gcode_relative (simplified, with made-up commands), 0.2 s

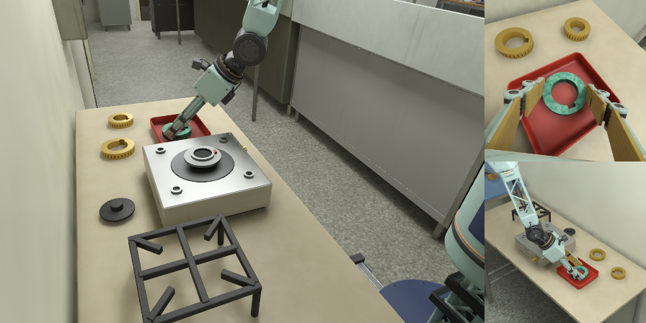R 690 -664 37, 51 -38 -77, -59 -80 0, 86. Base. Camera 880 247 514, -35 -76 -55, -92 39 5

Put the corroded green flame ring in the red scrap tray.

G91 G1 X0.5 Y-0.2 Z-0.8 A0.0 B0.0 C0.0 S101.3
